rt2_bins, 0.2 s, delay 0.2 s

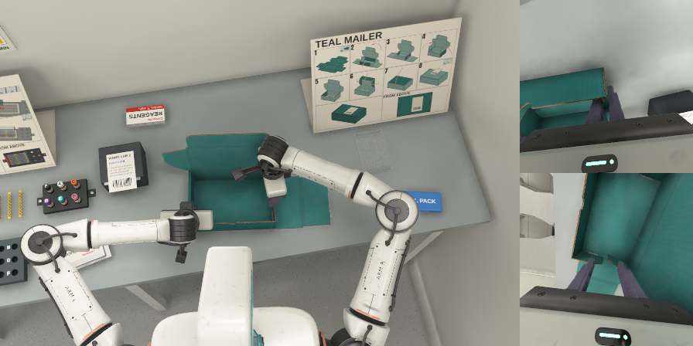R 485 -103 84, -1 0 -100, 99 12 -1, 55. L 464 120 25, 46 2 -89, 3 100 3, 10. Base. Camera -2 -46 1427, 38 -2 -93, -6 -100 0

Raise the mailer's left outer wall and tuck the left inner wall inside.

0 123 149 140 129 126 191 219 128 128 128 128 128 128 238 128 128 128
